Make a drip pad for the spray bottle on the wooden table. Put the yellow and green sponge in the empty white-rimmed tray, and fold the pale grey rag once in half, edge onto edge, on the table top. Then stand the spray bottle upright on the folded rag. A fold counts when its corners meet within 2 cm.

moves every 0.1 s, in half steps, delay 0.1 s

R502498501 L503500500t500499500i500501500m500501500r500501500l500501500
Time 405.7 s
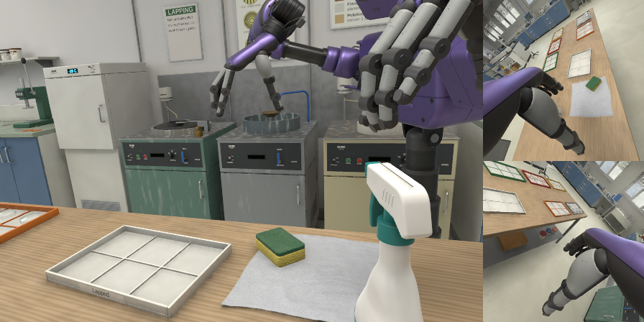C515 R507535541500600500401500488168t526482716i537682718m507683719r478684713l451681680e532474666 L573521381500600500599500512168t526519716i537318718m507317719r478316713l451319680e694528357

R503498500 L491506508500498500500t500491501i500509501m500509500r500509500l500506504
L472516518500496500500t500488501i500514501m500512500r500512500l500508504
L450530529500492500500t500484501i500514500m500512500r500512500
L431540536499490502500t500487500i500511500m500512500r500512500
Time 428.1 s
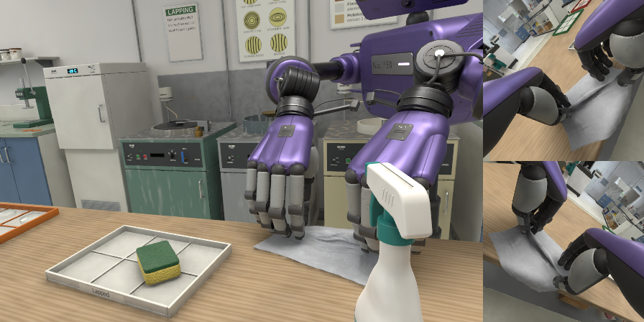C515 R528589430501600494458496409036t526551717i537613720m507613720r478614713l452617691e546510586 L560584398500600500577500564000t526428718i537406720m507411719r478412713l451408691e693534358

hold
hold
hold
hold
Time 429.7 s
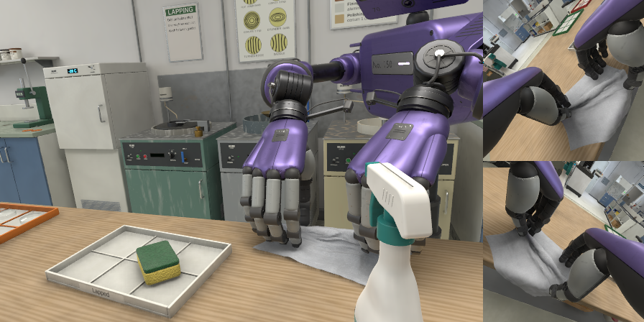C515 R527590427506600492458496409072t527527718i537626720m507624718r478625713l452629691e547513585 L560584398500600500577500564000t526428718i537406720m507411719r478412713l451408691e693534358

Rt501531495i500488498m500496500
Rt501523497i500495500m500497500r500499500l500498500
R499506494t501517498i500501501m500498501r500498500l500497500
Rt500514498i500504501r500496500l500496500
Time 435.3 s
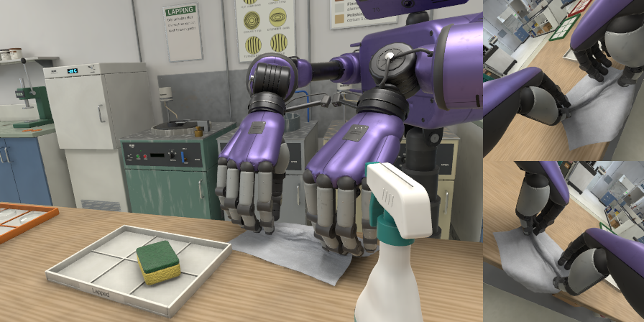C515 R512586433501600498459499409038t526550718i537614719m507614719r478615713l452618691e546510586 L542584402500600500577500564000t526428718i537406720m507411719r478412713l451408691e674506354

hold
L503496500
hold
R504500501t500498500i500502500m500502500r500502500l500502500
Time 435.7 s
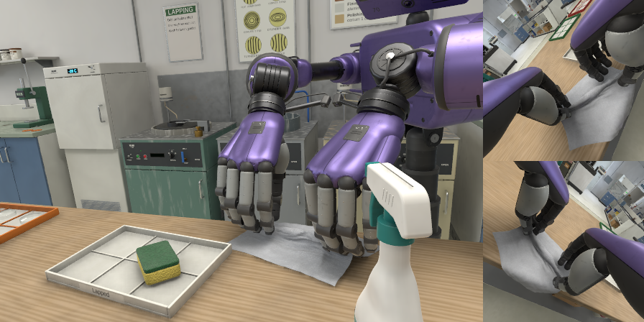C515 R512586433501600498459499409038t526550718i537614719m507614719r478615713l452618691e546510586 L542584402500600500577500564000t526428718i537406720m507411719r478412713l451408691e674506354

R506502502502500501500
R509508502l500502500
R507516501
R504520501
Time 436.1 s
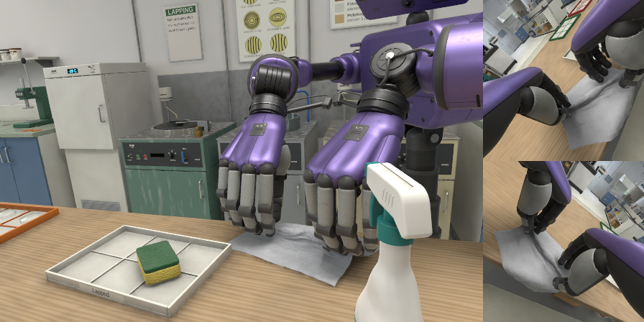C515 R513588433501600499459499409042t526548718i537616719m507616719r478617713l452620691e546511586 L542584402500600500577500564000t526428718i537406720m507411719r478412713l451408691e674506354

R502514501
R500508503
hold
hold
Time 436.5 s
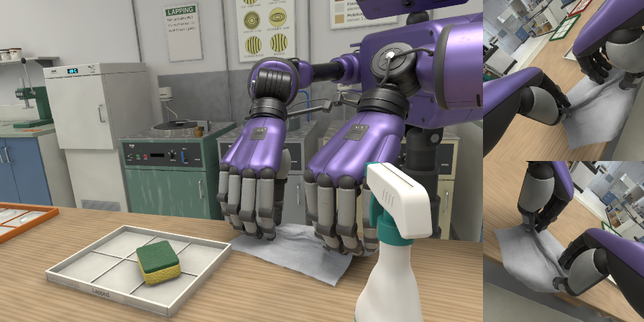C515 R513589433501600499459500409042t526548717i537616719m507616719r478617713l452620691e546512585 L542584402500600500577500564000t526428718i537406720m507411719r478412713l451408691e674506354

R503508505t500504500i500495500m500495500r500495500l500495500
R505508507
R506508508t500504500i500495500m500495500l500495500
R505508507t500504500i500495500m500495500r500495500l500494500
R505508507500500503500i500495500m500495500l500494500
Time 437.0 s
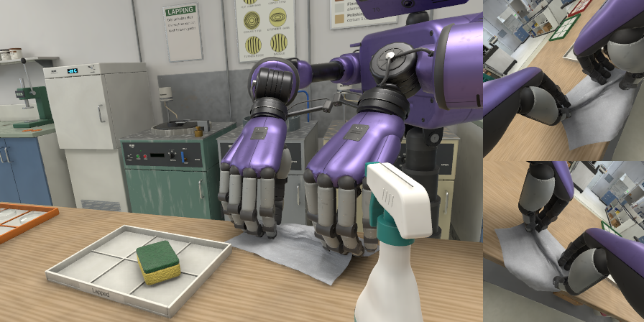C515 R513589434501600499459500409033t526552717i537611719m507611719r478612713l452615691e545512587 L542584402500600500577500564000t526428718i537406720m507411719r478412713l451408691e674506354

R506508508t500503500i500495500m500495500r500495500l500494500e501510496
R506508508t500503501i500495500m500495500r500495500l500494500
R505508509t500502501i500495500m500495500r500495500l500494500
R505510509t500503501i500494500m500495500r500495500l500494500
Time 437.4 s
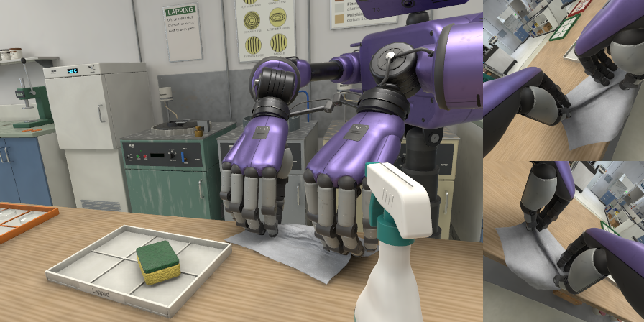C515 R514589435500600499459499409024t526556717i537606720m507605719r478606713l452608691e545510588 L542584402500600500577500564000t526428718i537406720m507411719r478412713l451408691e674506354

R504510508t500503500i500494500m500495500r500495500l500494500
R504510508502500501500t500503500i500494500m500495500r500495500l500494500
R505510509t500504500i500494500m500495500r500495500l500494500
Ri500493500m500495500r500495500l500494500
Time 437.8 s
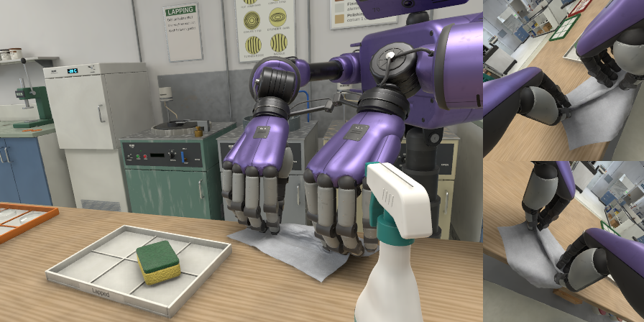C515 R514589436500600499459499409012t527561717i537599720m507599719r478600713l452600691e544510589 L542584402500600500577500564000t526428718i537406720m507411719r478412713l451408691e674506354

Rt499504500i500492499m500495500r500495500l500494500
Rt499505500i500492499m500495500r500495500
Ri500498499m500495500r500495500
Rt500505500m500495500r500495500
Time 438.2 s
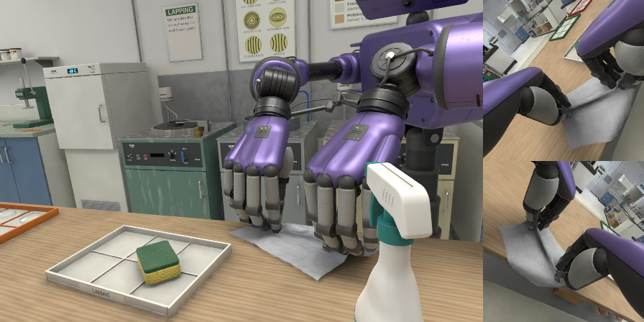C515 R515589437500600499459499409000t527565718i537591720m507592720r478593713l452592691e544510590 L542584402500600500577500564000t526428718i537406720m507411719r478412713l451408691e674506354

Rt500506500r500496500
Rt499506500
Rt499507500
Rt499509499
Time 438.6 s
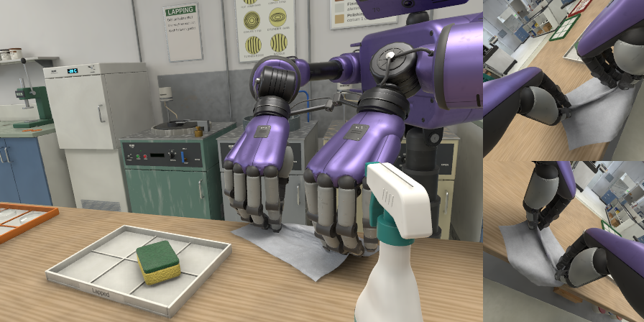C515 R515589437500600500459500409000t527568719i537593720m507588720r478588713l452592691e544510589 L542584402500600500577500564000t526428718i537406720m507411719r478412713l451408691e674506354

Rt500512496i499495498m500497498
Rt502526491i499487496m500494497
R500510500t504539484i498479492m501490495
R500498500t504542482i498478491
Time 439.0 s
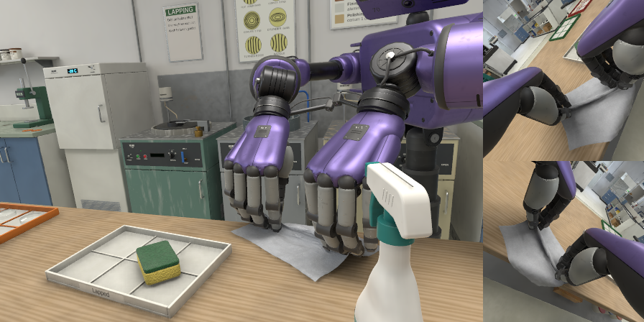C515 R515589437500600500459501409000t527570719i537593720m507587719r478588713l452592691e544510589 L542584402500600500577500564000t526428718i537406720m507411719r478412713l451408691e674506354

R500484500m501490495
R502472501
R503468503
R506480502
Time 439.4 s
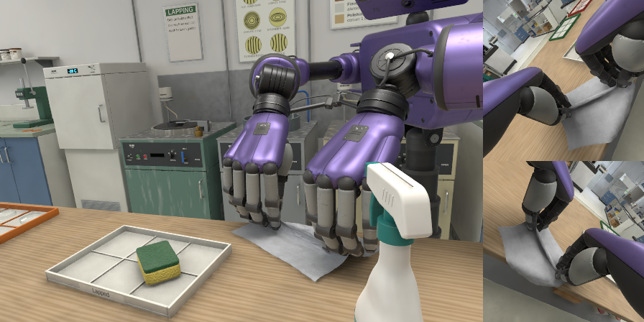C515 R514585437500600500459500409000t527571718i538593720m507587719r478588713l452592691e544508590 L542584402500600500577500564000t526428718i537406720m507411719r478412713l451408691e674506354

hold
R502500501
hold
hold
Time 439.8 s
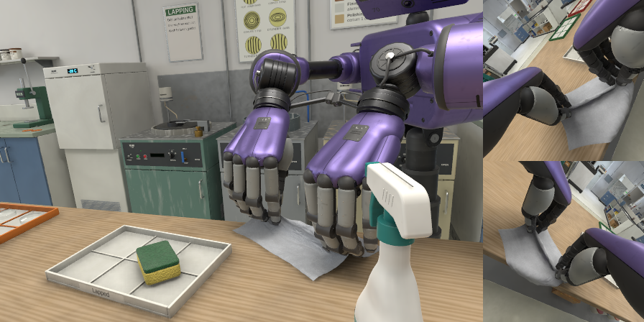C515 R515584437500600500459500409000t527571718i538593720m507587719r478588713l452592691e544508590 L542584402500600500577500564000t526428718i537406720m507411719r478412713l451408691e674506354

hold
hold
Rt503536485i498481492m501492495r500501500l500501500
Rt502518492i498493496m500502498r500508500l500507500
Rt500497498i499507499m500513500r500511499l498513500
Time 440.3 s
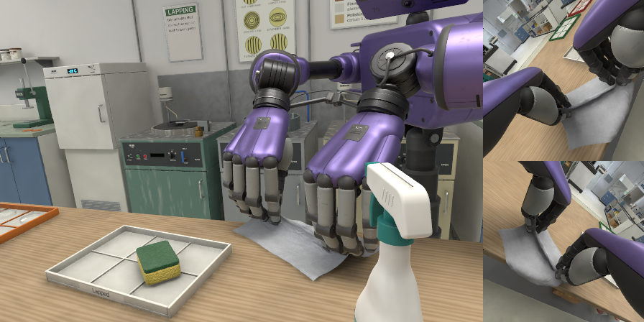C515 R515584437500600500459500409000t527571718i538593720m507587719r478588713l452592691e544508590 L542584402500600500577500564000t526428718i537406720m507411719r478412713l451408691e674506354

Rt499488500i499510500m500516501r500512499l500513500
Rt500485501i500510500m500515501r500510500l501510500
Rt500489501m500506500
Rt500497500i500502500m500501500
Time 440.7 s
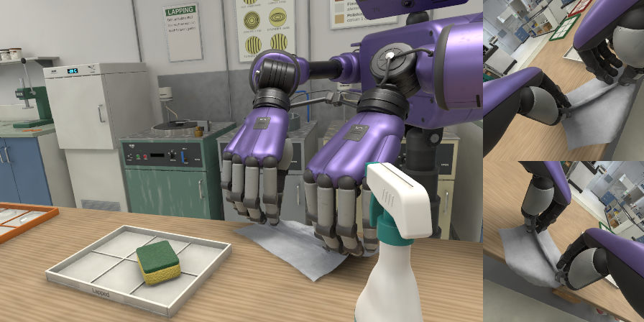C515 R514584437500600500459500409015t526562718i537602719m507603719r478602712l452607691e544508590 L542584402500600500577500564000t526428718i537406720m507411719r478412713l451408691e674506354

Rt500501500
Ri500499500
hold
hold
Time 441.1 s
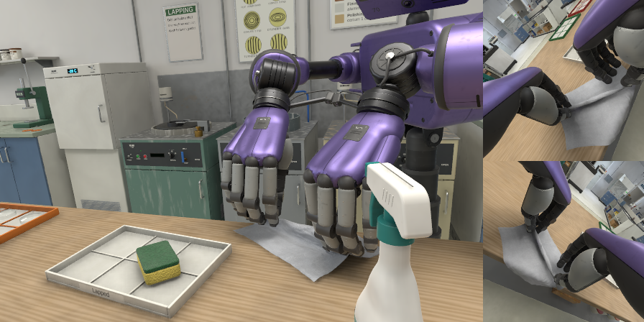C515 R514584437500600500459500409019t526559718i537605719m507605719r478605712l452609691e544508590 L542584402500600500577500564000t526428718i537406720m507411719r478412713l451408691e674506354

hold
hold
R504476501 L503498500500504500500
R502458501e506488492 L503498500500506500500
R494456498495502503500 L506498499500508500500
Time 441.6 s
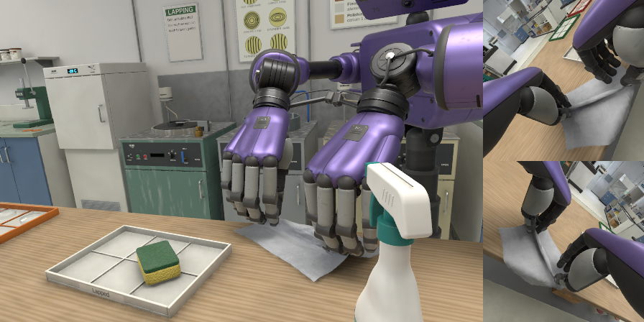C515 R515583437500600500459500409019t526560718i537604719m507604719r478605712l452609691e544507590 L542584402500600500578500563000t526428718i537406720m507411719r478412713l451408691e674507354

R488468493488504505500 L506496499500510500500
R484486492486506507500 L503498500500512500500
R482494490485506509500 L501498498500514503500
R484498492484506507500 L504498498500516503500
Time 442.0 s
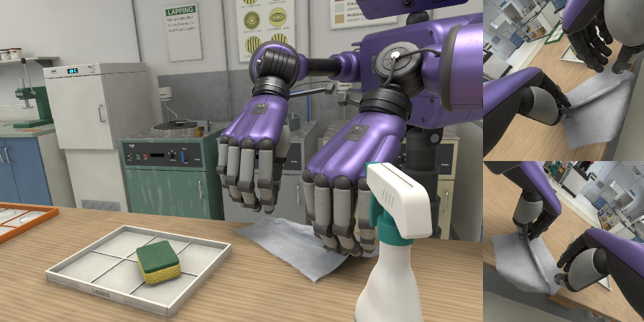C515 R511576435495600492456490411019t526560718i537604719m507604719r478605712l452609691e541503594 L542584402501600500583500555000t526428718i537406720m507411719r478412713l451408691e678512354

R485500490484506507500 L506498499502514501500
R482508490484506507500 L504498501502512501500
R478518489486504507500 L504498501500510500500
R480524486486504507500e497560503 L503500500500508500500
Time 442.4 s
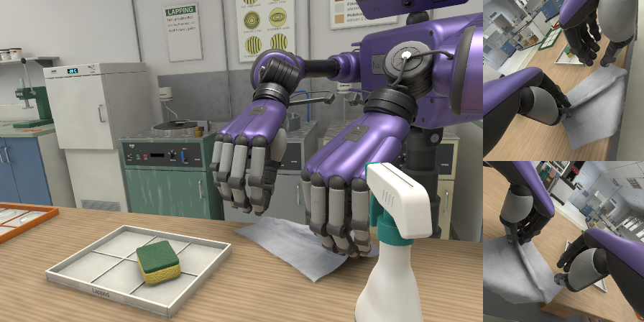C515 R506576432489598481453478414019t526560718i537604719m507604719r478605712l452609691e539506597 L542584402500600500588500547000t526428718i537406720m507411719r478412713l451408691e682517354

R482524485486504507500e500574500 L503498500
R489516494e501560498 L503498500502502501500
R497506500e503532500
hold
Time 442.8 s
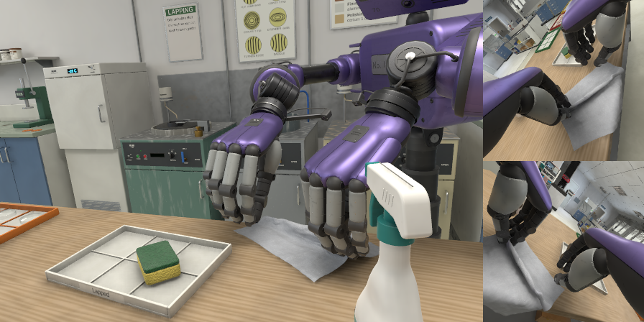C515 R502581429485595474452469418019t526560718i537604719m507604719r478605712l452609691e539516599 L542584402500600500590500543000t526428718i537406720m507411719r478412713l451408691e683520354

hold
hold
hold
R502500501
hold
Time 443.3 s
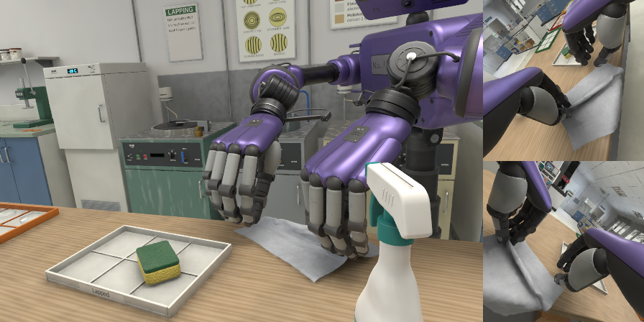C515 R502581429484595473452469418019t526560718i537604719m507604719r478605712l452609691e539516599 L542584402500600500590500543000t526428718i537406720m507411719r478412713l451408691e683520355

hold
hold
R503502503495502503500t500491500i500509500m500508500r500509500l500508500
R503504505491502505500m500509500l500509500
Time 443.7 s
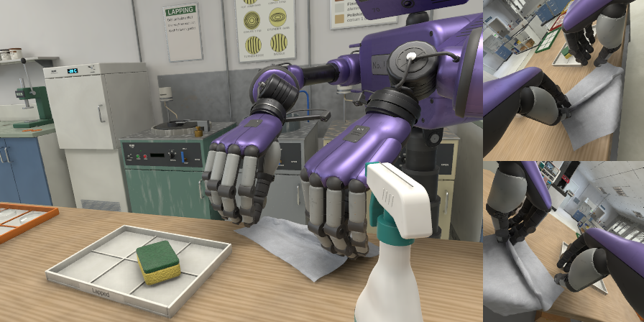C515 R501581429483595472452468418021t526558718i537606719m507606719r478606712l452610691e538517599 L542584402500600500590500543000t526428718i537406720m507411719r478412713l451408691e683520354

R503512505489500507500 L504498501
R504514501489498507500
R506518499491498505500
R503518500492500504500
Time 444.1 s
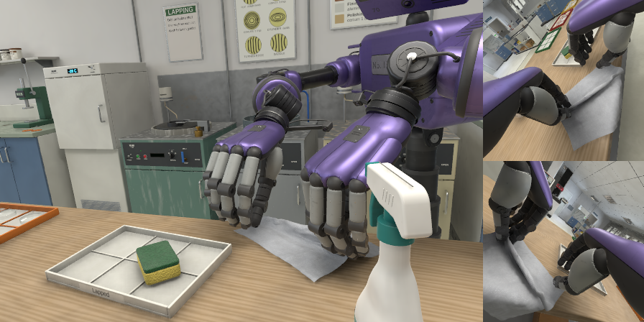C515 R501583429478591465454458421036t526551718i537613719m507613719r478614712l452618691e537525604 L542584402500600500590500543000t526428718i537406720m507411719r478412713l451408691e683520355

R504518498
R504516498499500502500e505516494
R504512498e505508494
R504508498
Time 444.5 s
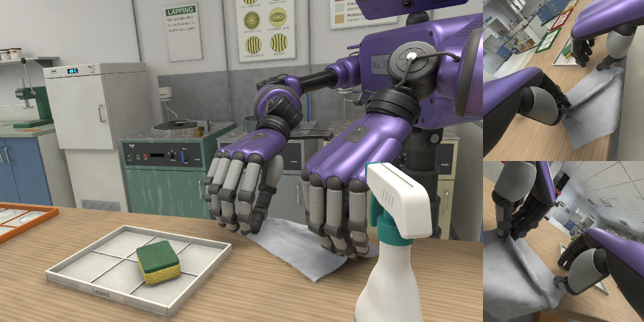C515 R501586428477590462454456423035t526552717i537613719m507613719r478614712l452618691e537528604 L542584402500600500590500543000t526428718i537406720m507411719r478412713l451408691e683520355

R499508486
R493508471t501498501
R491506464t501497501
R489506463t501496501
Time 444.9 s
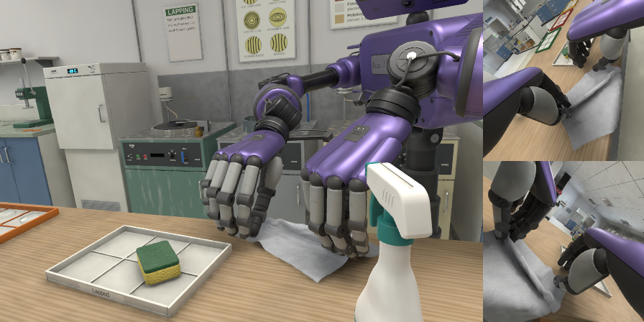C515 R500586424478590463455457422033t526554717i537613719m507613719r478614712l452618691e539527601 L543584402500600500590500543000t526428718i537406720m507411719r478412713l451408691e683520355

R489506463t501495501
R489506463t501494501e527510458
R490506465495502503500
R491506467t501494502
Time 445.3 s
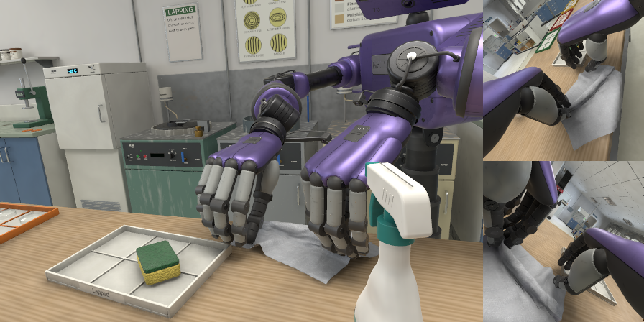C515 R497586415479591464454459421035t526552717i537613719m507613719r478614712l452618691e544524590 L543584402500600500590500543000t526428718i537406720m507411719r478412713l451408691e683520355

R494506479
Rt501494502
R501508498t501495501
hold
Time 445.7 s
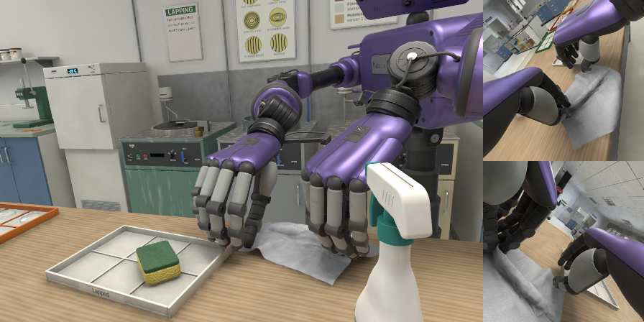C515 R496586413479591464454458422036t527551718i537613719m507613719r478614712l452618691e546524587 L543584402500600500590500543000t526428718i537406720m507411719r478412713l451408691e683520355

hold
R498510496
R495510493
R494510492
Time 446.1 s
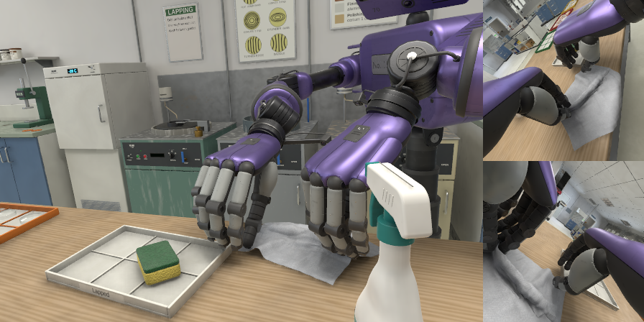C515 R496586412478590463454457422037t527550718i537613719m507613719r478614712l452618691e546525587 L543584402500600500590500543000t526428718i537406720m507411719r478412713l451408691e683520355

R492506494
R495490496499500502500
R500470503500500500500t499494500i500503500m500503500r500503500l500503500
R517460520509504495500t499497500 L503496500500504500500
